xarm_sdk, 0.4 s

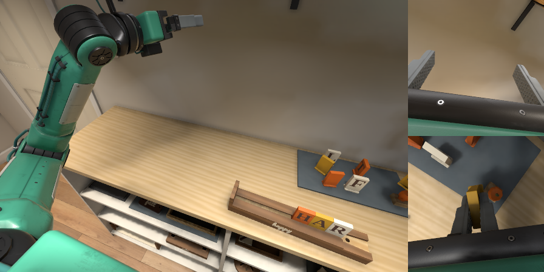R 640 -423 152, 31 10 -94, 69 -71 15, 11. L 577 258 494, 93 -35 -7, -31 -90 32, 110. Base. Camera 134 29 589, 70 27 -66, 35 -94 0
right.set_servo_cartesian([640.5, -422.8, 152.4, 171.0, -17.0, 46.7])
right.set_gripper_position(86)
left.set_servo_cartesian([577.2, 258.4, 493.5, 102.7, -70.8, 57.5])
left.set_gripper_position(850)
base.move(0.0, 0.0, 0.0)

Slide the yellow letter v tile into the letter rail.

right.set_servo_cartesian([613.3, -410.2, 152.7, 172.2, -16.8, 29.3])
right.set_gripper_position(0)
left.set_servo_cartesian([577.1, 258.3, 493.9, 102.5, -70.8, 57.7])
